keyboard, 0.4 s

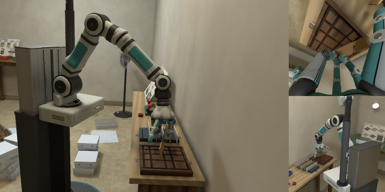R 117 452 921, 7 97 -25, 97 -13 -22, 2, tips 0 -7 146, 112 -36 129, 6 8 145, -6 8 145, -112 -36 129. Base. Camera 551, 2 27 96, 100 -7 0

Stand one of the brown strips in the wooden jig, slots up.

> d8 f22 s17 k1 q12 j7 x2
